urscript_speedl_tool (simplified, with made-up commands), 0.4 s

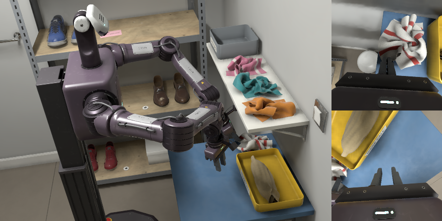R 124 1101 1169, 14 99 2, -61 10 -78, 27. L 229 1183 1437, 51 86 6, 14 -2 -99, 2. Base. Camera 1207, -5 57 82, 100 9 0

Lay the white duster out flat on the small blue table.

right: speedl(in_tool([-0.001, 0.000, -0.001, 0.00, 0.00, 0.00]), a=5)
right: rq_move(193)
left: speedl(in_tool([-0.077, 0.001, -0.059, 0.00, -0.09, -0.01]), a=5)
left: rq_move(255)
set_base([0.000, 0.000, 0.000])
